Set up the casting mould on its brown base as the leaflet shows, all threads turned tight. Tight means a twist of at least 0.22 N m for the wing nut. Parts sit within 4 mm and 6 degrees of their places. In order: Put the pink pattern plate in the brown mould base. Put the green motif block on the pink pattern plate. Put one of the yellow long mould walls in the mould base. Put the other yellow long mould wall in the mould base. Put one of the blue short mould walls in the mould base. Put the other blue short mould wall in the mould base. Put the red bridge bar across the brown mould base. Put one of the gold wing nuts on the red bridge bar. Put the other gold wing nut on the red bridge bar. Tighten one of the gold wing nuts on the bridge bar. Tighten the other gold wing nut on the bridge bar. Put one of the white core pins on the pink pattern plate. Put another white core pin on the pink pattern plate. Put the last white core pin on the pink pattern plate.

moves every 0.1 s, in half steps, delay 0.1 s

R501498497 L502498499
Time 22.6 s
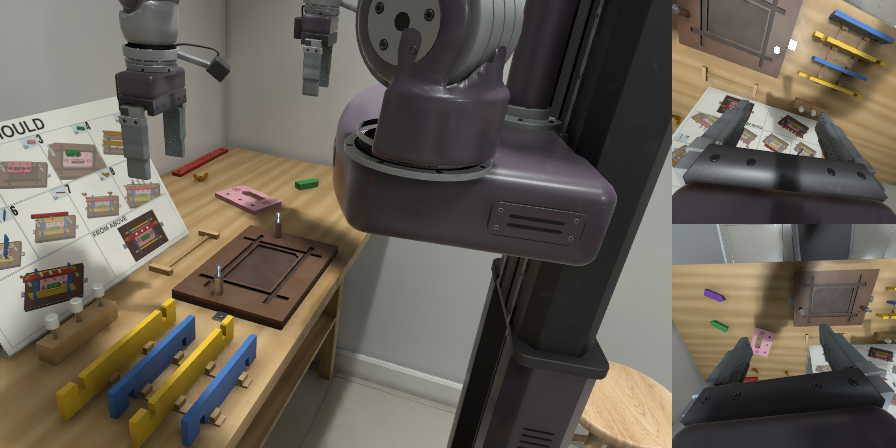C525 R493544496499600500484500401094e522430467 L442563424501600500484500401094e476451396

B499496498
R503498498 B496486493
B493472486
B490460480
L507498512 B487451476
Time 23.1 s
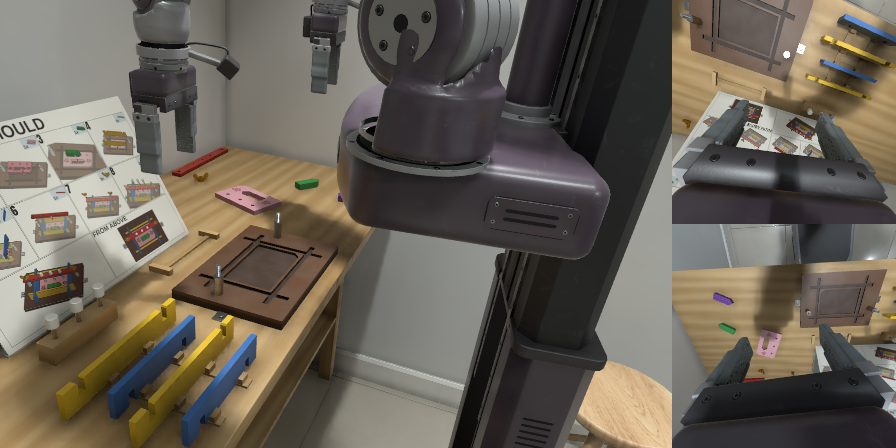C525 R500543507500600501480501402094e529430478 L447563437501600500480500402094e480451409

B485445474
B485444473
B486447474
L500498493 B487454477
B490463482
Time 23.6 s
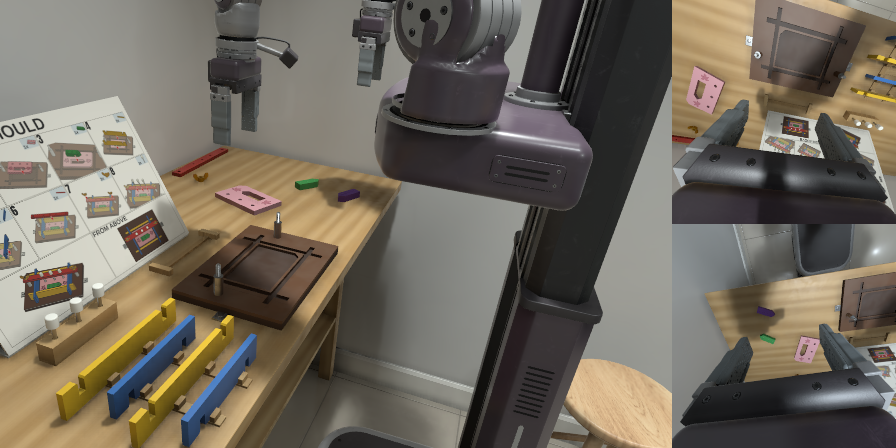C525 R524544539499600500471500404094e549430506 L464563475501600499470499405094e494451442

B494476488
B497489494
hold
hold
hold
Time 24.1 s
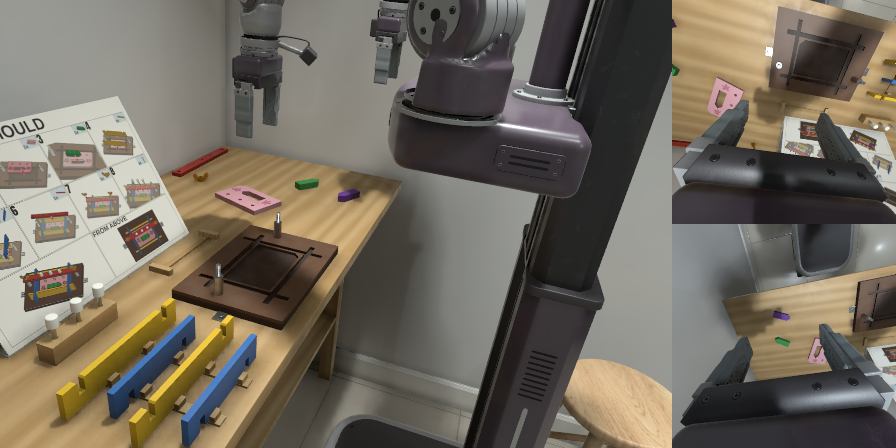C525 R530544544500600501469500405094e554430511 L468563482501600500468500405094e497451449

hold
hold
hold
hold
hold
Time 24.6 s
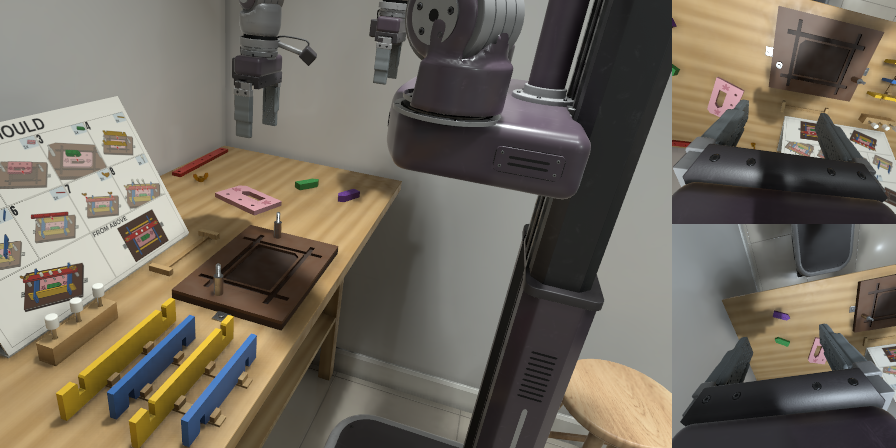C525 R530544545500600500469500405094e554430512 L469563483501600499468499405094e497452449

hold
E501500
E516499
E544496
E574494
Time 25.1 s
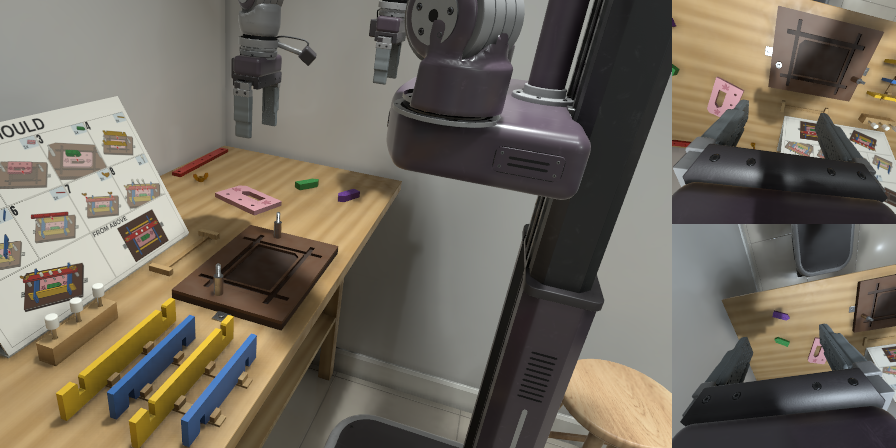C525 R530544545500600500469500405094e554430512 L468563482501600499468500405094e497452449

E591493
E587493
E563495
hold
hold
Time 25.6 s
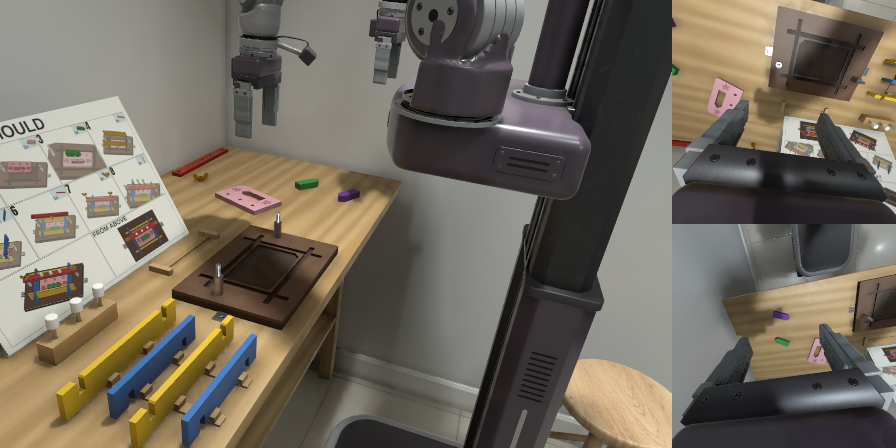C525 R530544545500600500469500405094e554430512 L468563482501600499468500405094e497452449

hold
hold
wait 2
R482506494500502500465 L501500477500492502500
R461514491500506500500 L499502453502480502500
R440522487500508500500 L496502431502470502500
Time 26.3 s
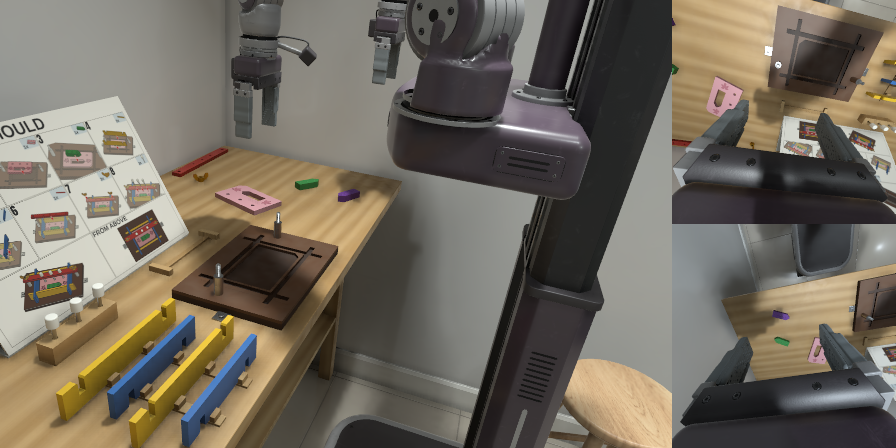C525 R527545545500600500468500405073e551431513 L468564479500600500473500404094e497450446

R423528485500510500500 L497504415500464500500
R412532481500512500500 L496506404500460500500
R408534482500512502500 L496506400500458500460
R406534483500512502500 L497504398498456500460
R406534483500514502500 L497504398498456500460
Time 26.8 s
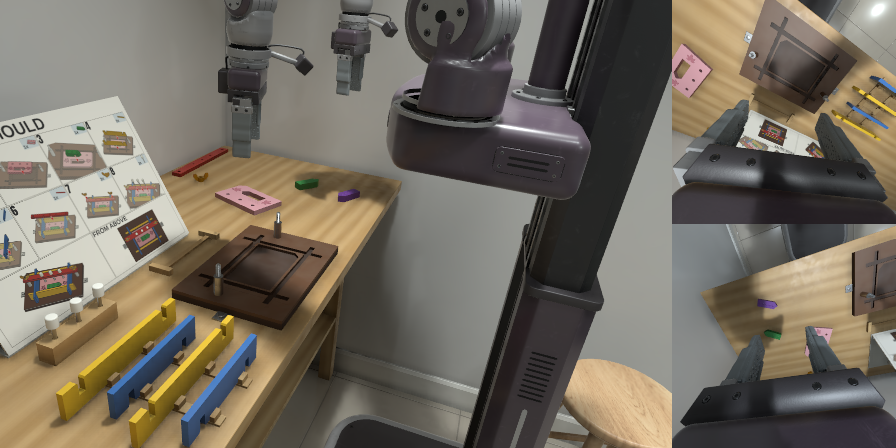C525 R505554541501600500458500409059e533439519 L467565456500600501509501400073e495446433

R406536483500514502500 L497506398500456500474
R406536483501512504500 L497506398500456500500
R406534483501512504500 L497506398498456498500
R406534483500512502500 L497504398498456498500
R404536483500512502500 L497506398498456500500
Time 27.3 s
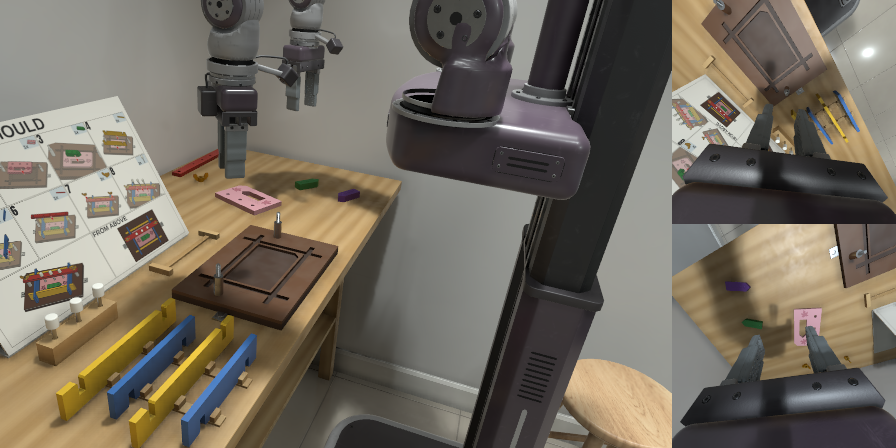C525 R481563537501600500448501415059e518449519 L465567431500600501545501410032e492445421

R406534483501512504500 L497506398498458500500
R416530484501512504500 L495504399498458500500
R429526488500510502500 L497504398498456500500
R447518492500506502500 L497506398498456500500
R466512495500504502500 L496506400496456499500
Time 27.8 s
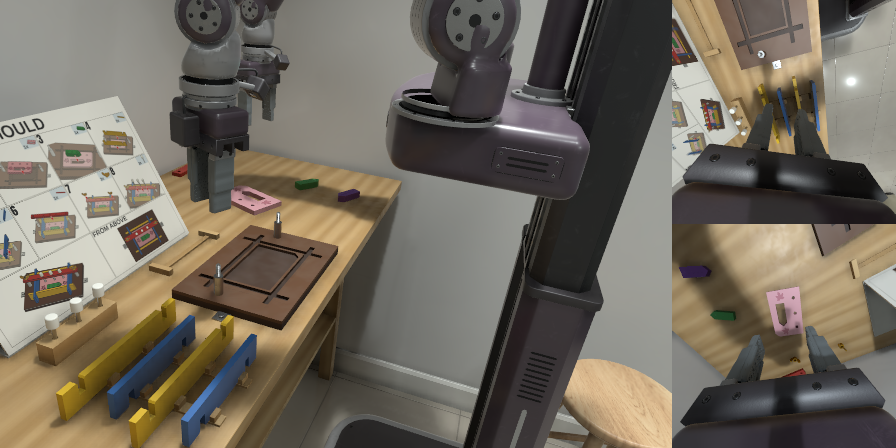C525 R456573533501600500439501421059e501466517 L464569401500600501579501439032e489446400

R485504497 L498504410496460499500
R498500500 L499502422498468500500
L499500443498476500500
L500500463498484500500
L500500484
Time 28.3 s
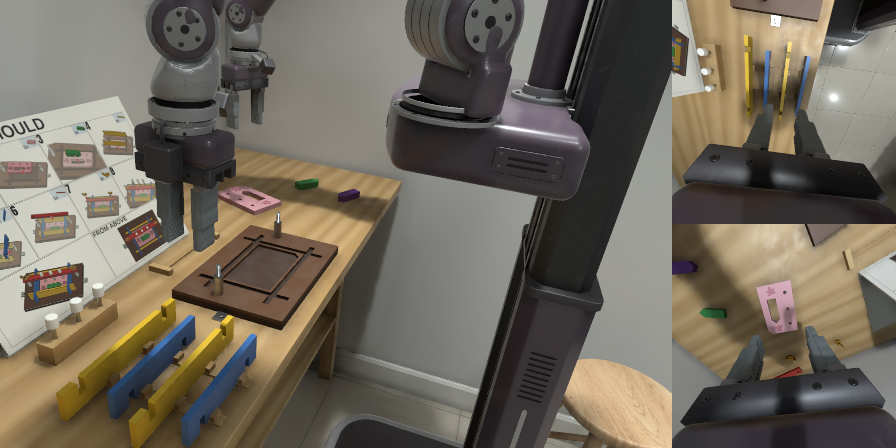C525 R453574532501600500438501422059e500468517 L463570381500600501594500466032e489448389

L501498496498498500500
hold
hold
hold
hold
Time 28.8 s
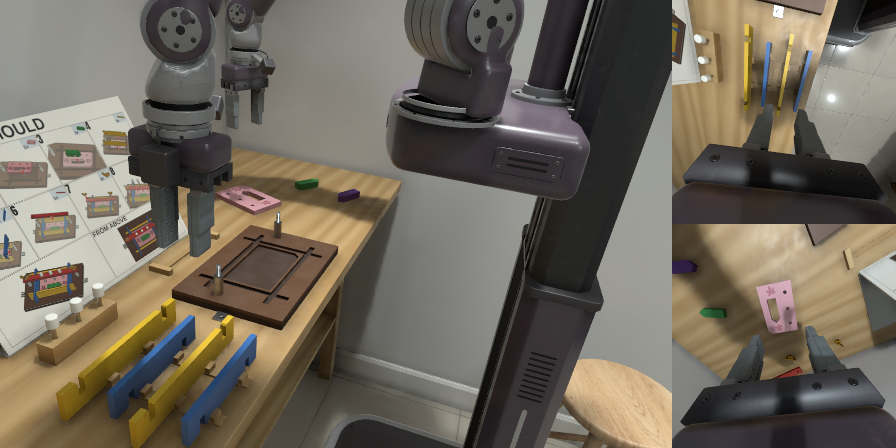C525 R453574532501600500438501422059e500467517 L462570379500600500595500468032e489448389

hold
R504498501 L502498502
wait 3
R502500500 L502500500
R502510500e500512502 L502510500e498512498
R502524502e500526502 L502524502e498526500
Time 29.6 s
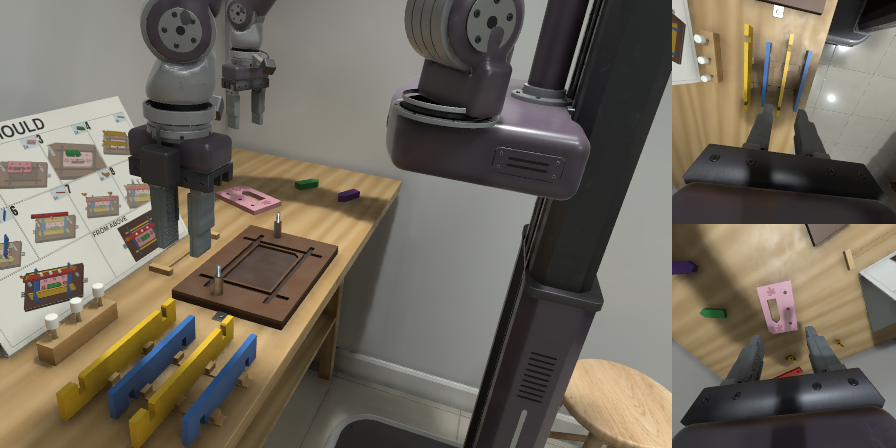C525 R453575532500600500438501422059e500468517 L462571379500600500595500468032e489449388

R502536502e498536502 L502534502e498536500
R502544500e497542503 L502544500e493544497
R502542500e498542500 L502542500e493542497
R502536500e500538502 L502534500e500536500
R502534502e500536502 L502532502e500536502
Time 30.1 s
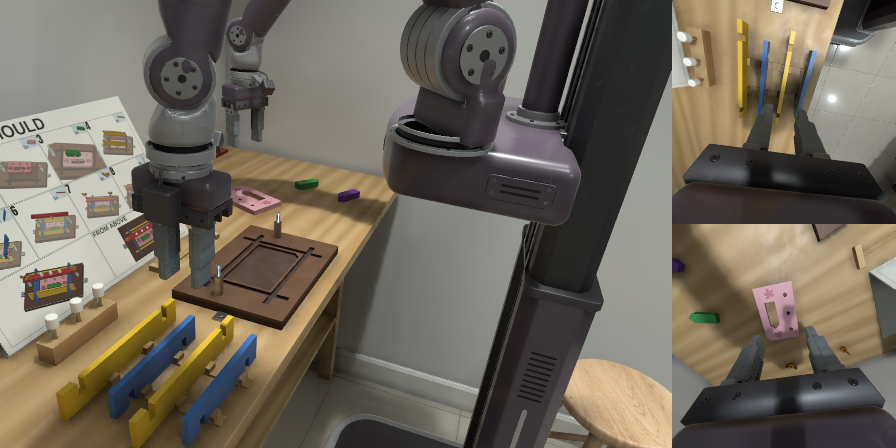C525 R453586532501600500438501422059e500479517 L462582379500600500595500468032e488459388

R504534501e500536502 L504532501e500536500
R502532502e500536502 L502532502e500534500
R502532500e500536500 L502532500e500536500
R502536500e500538500 L502536500e498538500
R502534500e500536502 L502534500e498536500
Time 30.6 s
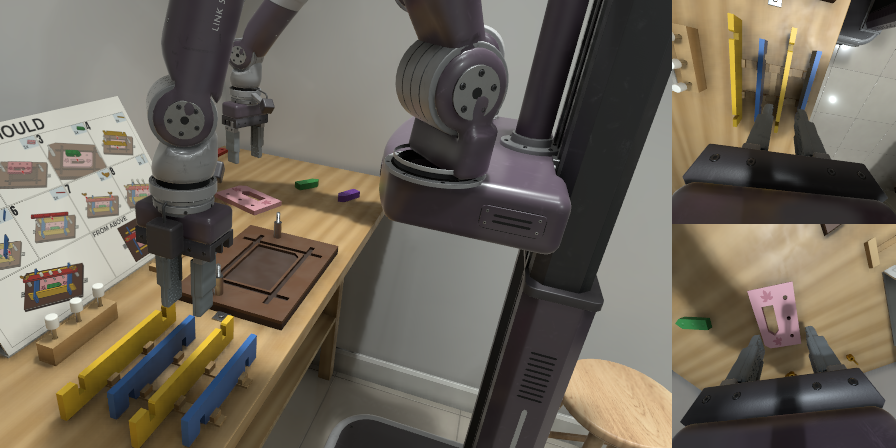C525 R453596532501600500438501422059e500489517 L463592379500600500595500468032e488469388

R502532502e500534502 L502530502e500534500
R502532502e500534502 L502532502e498534500
R502530502e500534500 L502530502e500534500
R502532500e500534500 L502530500e500534500
R502532500e500534500 L502532500e500534500
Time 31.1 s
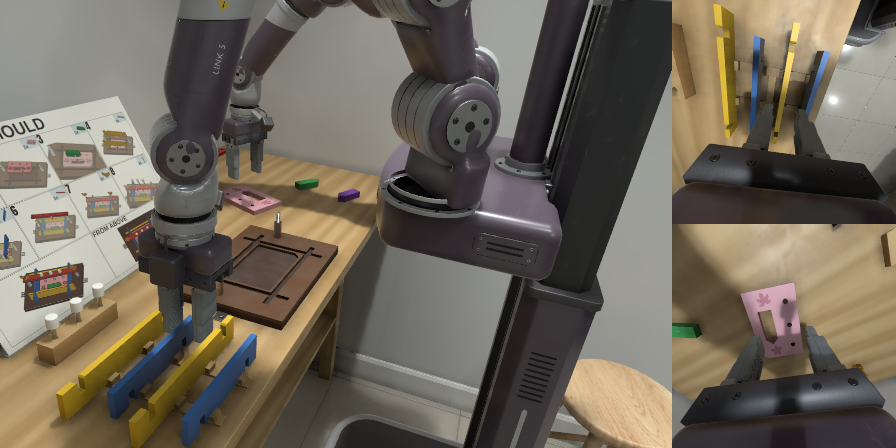C525 R453605532500600500438501422059e500498517 L463601379500600500595500468032e488479388

R502532500e500534500 L502532500e500534500
R502526502e502530502 L502526502e502530502
R502518502e504524499 L502516502e507524505
hold
hold
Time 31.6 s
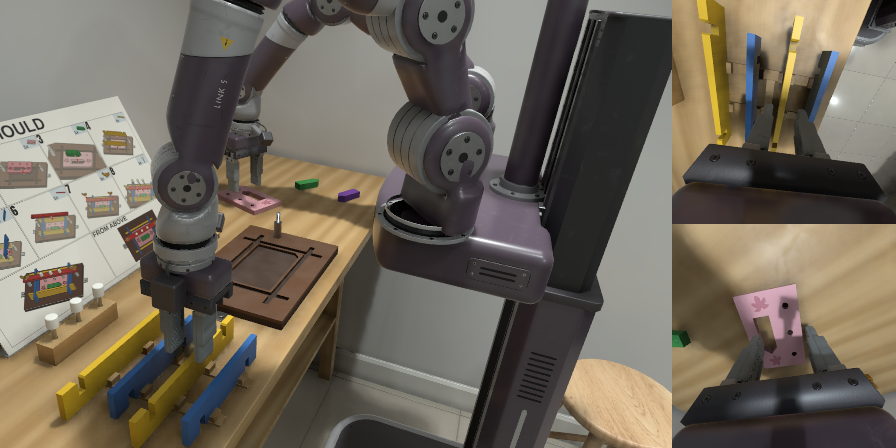C525 R453612532501600500438501422059e500505517 L463607379500600500595500468032e489485389

hold
R502500500
hold
R500506500
R496530499498500502500
R491546498
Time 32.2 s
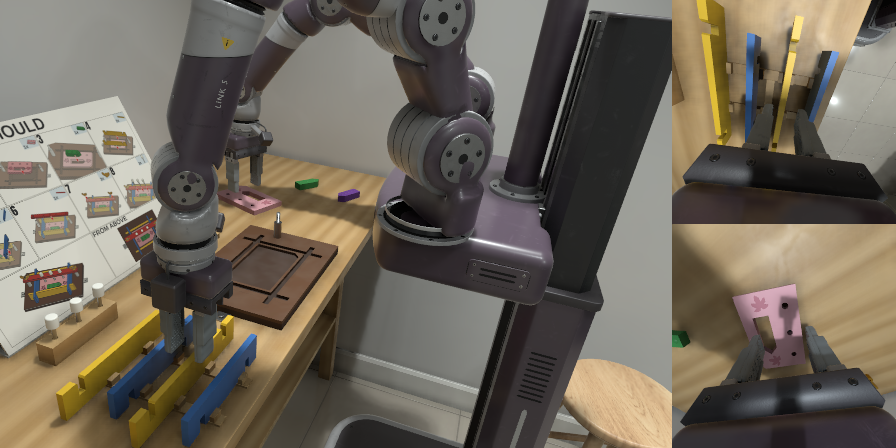C525 R453613532500600500438500422059e499507517 L463607379500600500595500468032e489485389

R496542499
R500526500
R502512502
hold
R502498500
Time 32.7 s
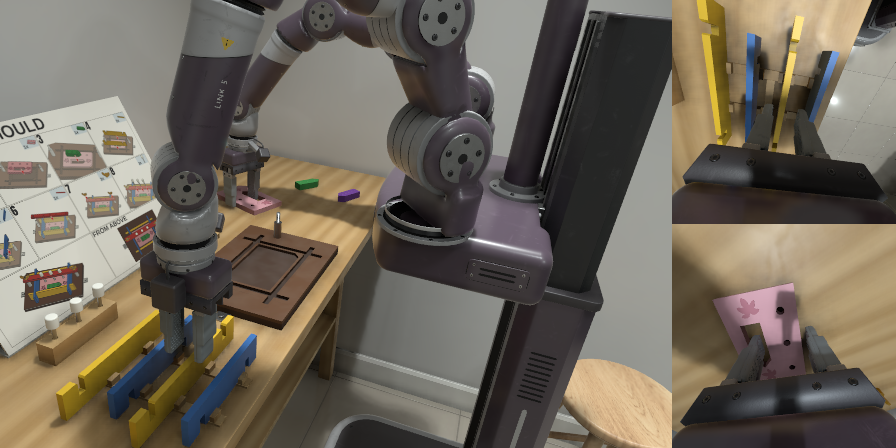C525 R452621532500600500438500422059e497512518 L463607379500600500595500468032e489485389

R502498500500498500460
R502498500500498500460
R502498502500500500490
R502498502500500500490
R502498500500500500490
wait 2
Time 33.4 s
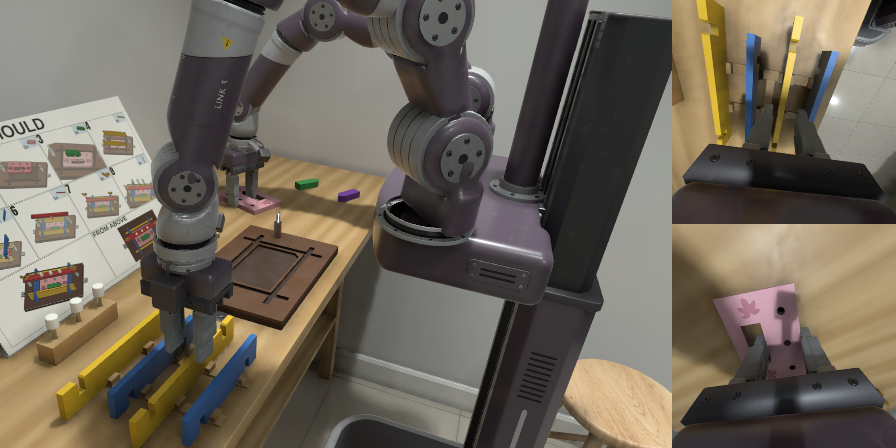C525 R452621532500600500438500421046e497512518 L463607379500600500595500468032e489485389

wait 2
R503484495500504500500
R507470486500508500500
R510460465500516500500
R518456443500526500500
R521452423500534500500
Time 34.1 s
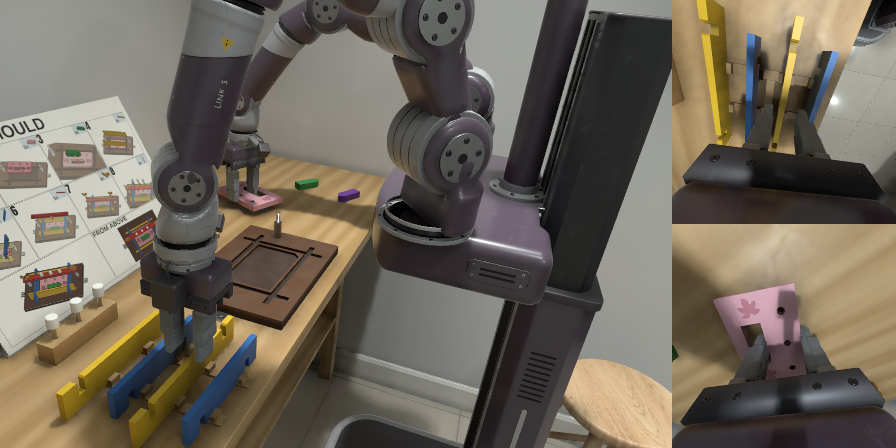C525 R453615526499600500431500428046e500504513 L463607380500600500595500468032e489485389

R525450412500540500500
R526448408500544500500
R526450406500544498500
R527462403500546498500
R528474399498548500500
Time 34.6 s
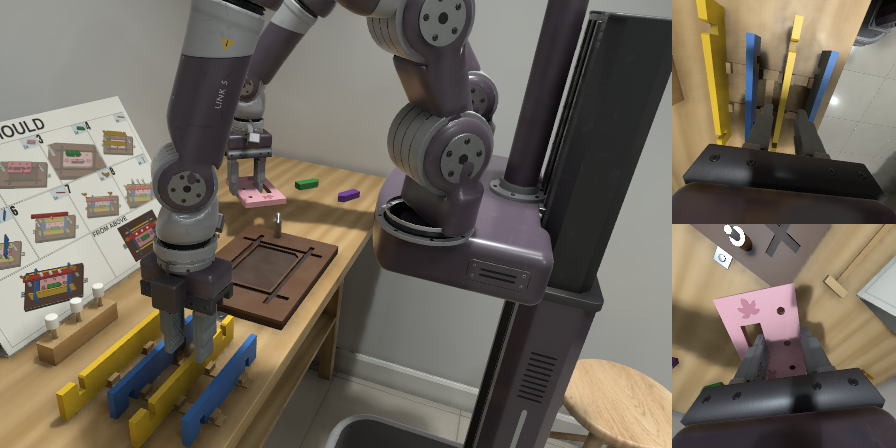C525 R459602502499600501408500460046e507491497 L463607379500600500595500468032e489485389

R530486397498548500500
R530494397500548498500
R529496395500548500500
R527502395498548500500
R527522403498546500500
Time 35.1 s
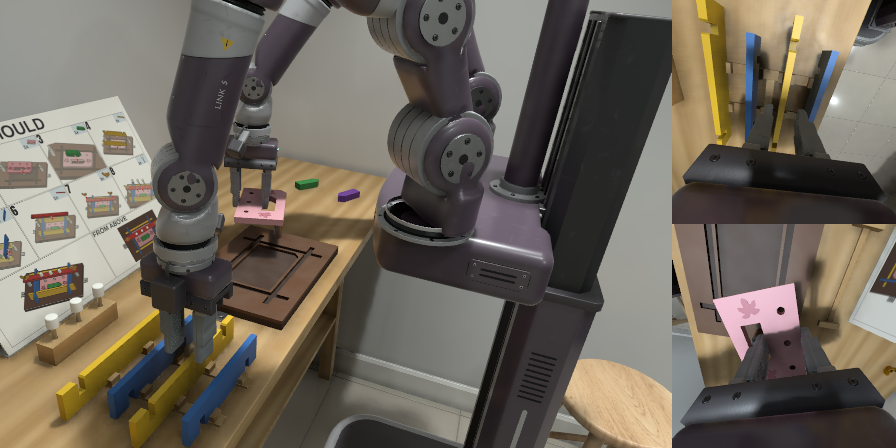C525 R466599473499600501400499504046e511489481 L463608379500600500595500468032e489485389

R525544414498540500500
R517554441498528500500
R511552467500516500500
R505538487
R503522497498502500500
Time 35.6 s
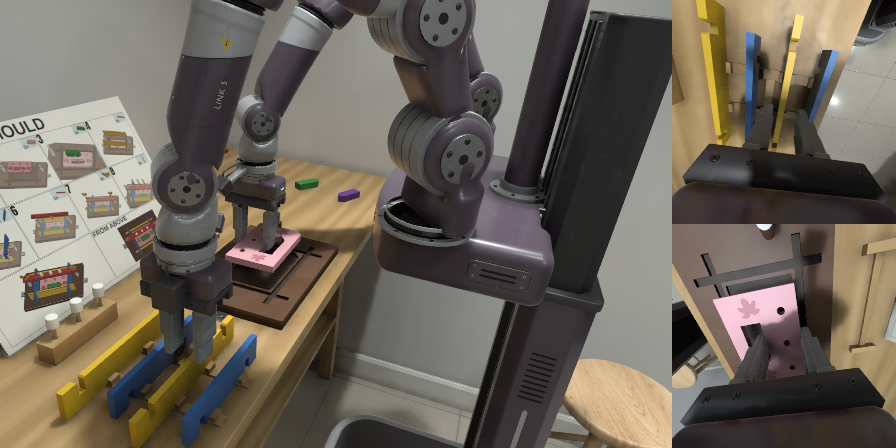C525 R471611456500600501405499531046e508498471 L463608379500600500595500468032e489485389

L502498502
R502500502
hold
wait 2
R498502498500500502500
R495506495501500504500
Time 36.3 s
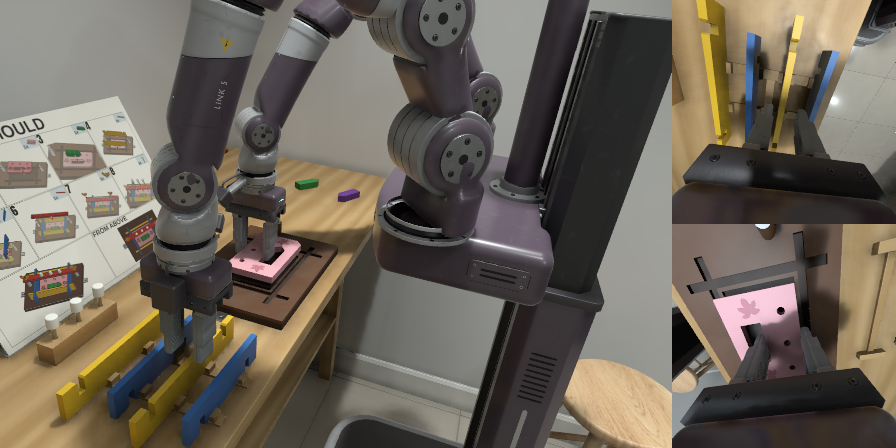C525 R470613456499600500405499532046e508499471 L463608379500600500595500468032e489485389

R497508497501498504500
R502506500
R502504502
R502504502
hold
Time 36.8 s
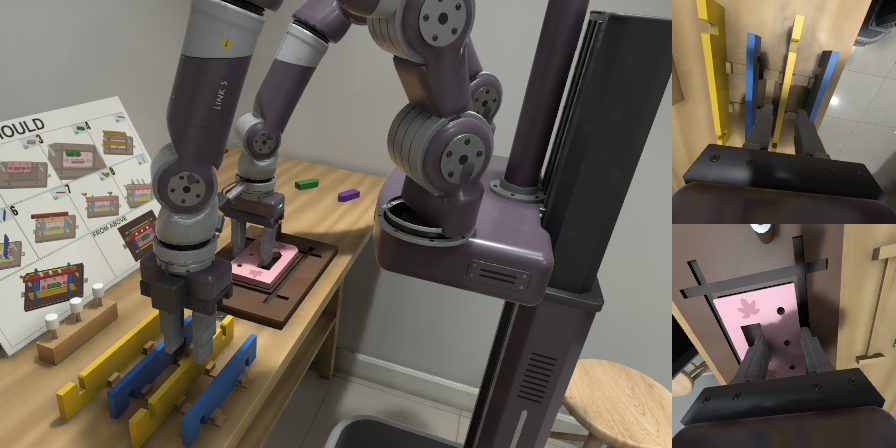C525 R470616455497600501405497531046e507501470 L463608379500600500595500468032e489485389

R504500499
R503500497
R504500499
R502500502500500498500
R502500502
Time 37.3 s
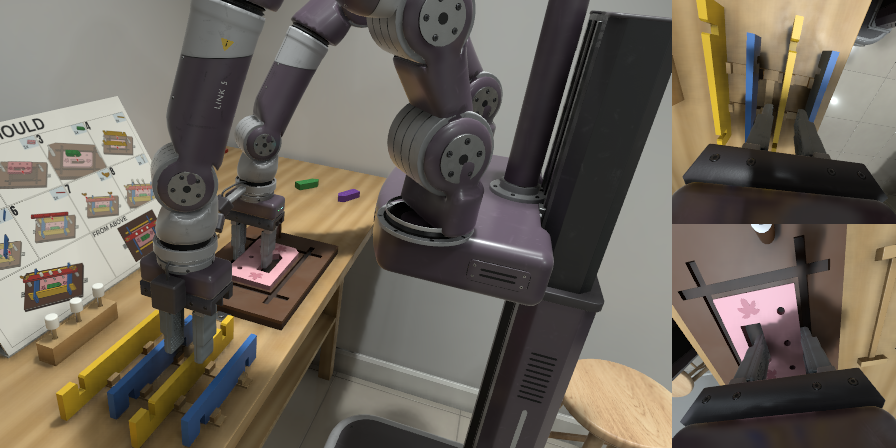C525 R470617455497600501405497531046e507501470 L463608379500600500595500468032e489485389

R502504502498500498500
R500506502
hold
hold
hold
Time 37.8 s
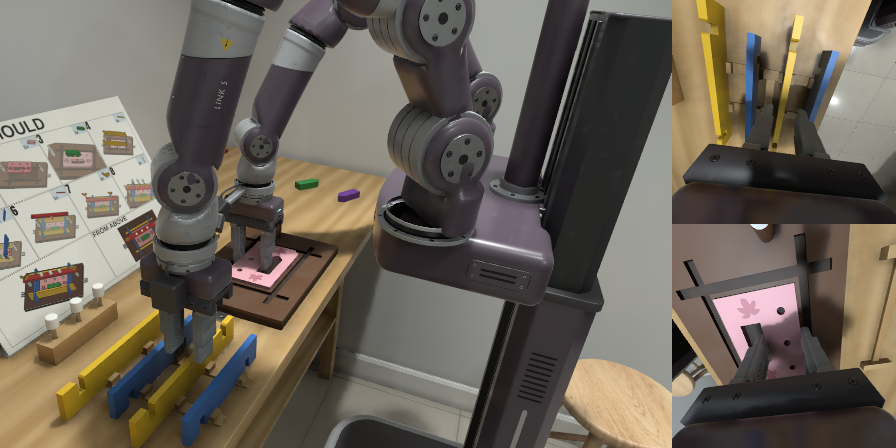C525 R470618455499600499405499531046e506502470 L463608379500600500595500468032e489485389

hold
R502500502500500500511
hold
hold
hold
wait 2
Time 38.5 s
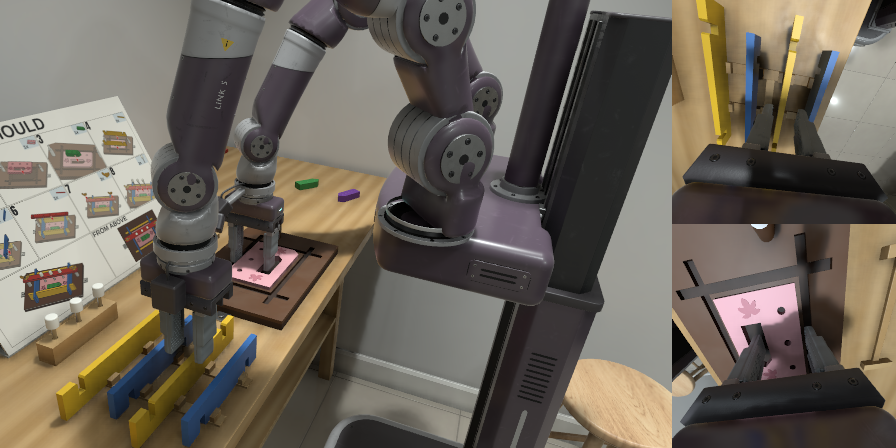C525 R470618455499600500405499531056e506502470 L463608379500600500595500468032e489485389

R501478504500502500500
R503458514
R509452539500506500500
R515456566502510500500
R518462586502514498500
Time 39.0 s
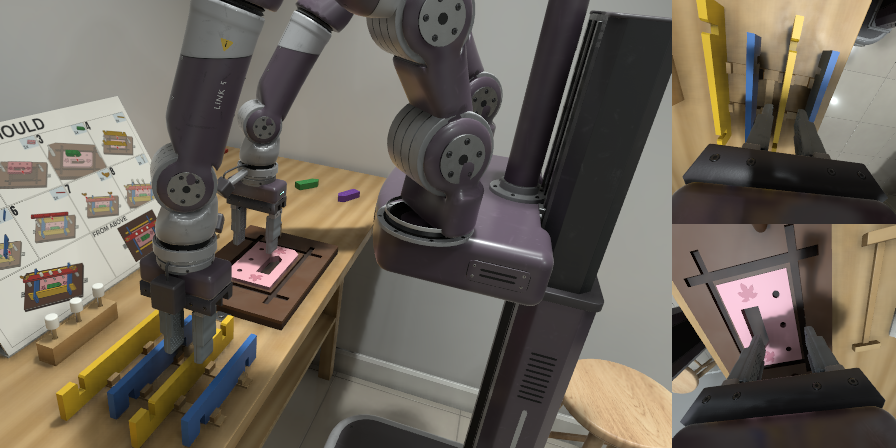C525 R471609463499600500406499535057e510494476 L463608379500600500595500468032e489485389

R520468596500514498489
R521472600502514498500
R521474600502516498500
R521482600502516500500
R519494602502516500500
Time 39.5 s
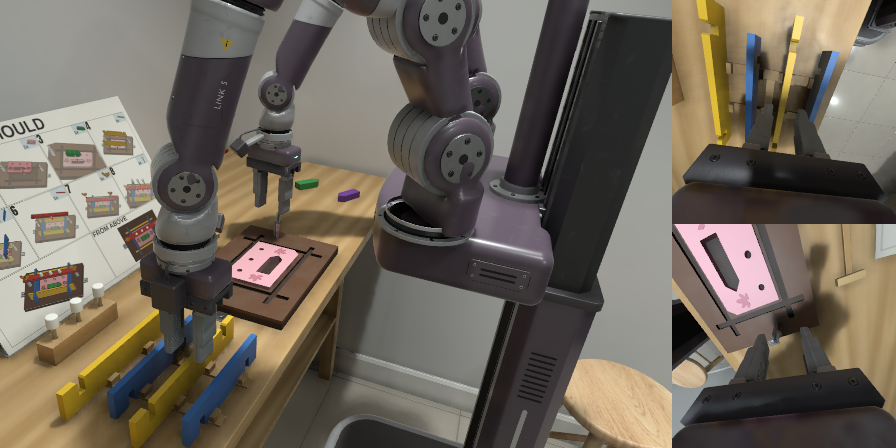C525 R476602489500600499412500548046e514486492 L463608379500600500595500468032e489485389

R519500602502516500500
R519504602502516500500
R522506604502514500500
R522506604502514500500
R519504602502516500500
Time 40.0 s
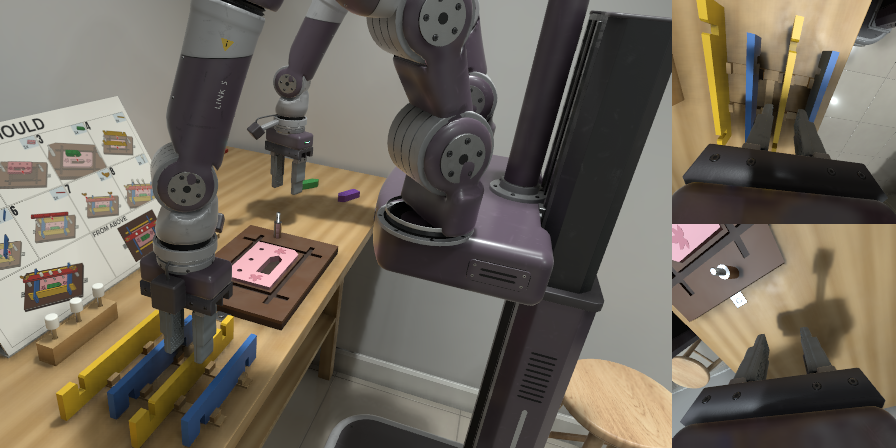C525 R481603517500600499420500560046e516486509 L463608379500600500595500468032e489485389

R517504603502516500500
R518504605502516500500
R520506604502516500500
R519506602502516500500
R519506602502516500500
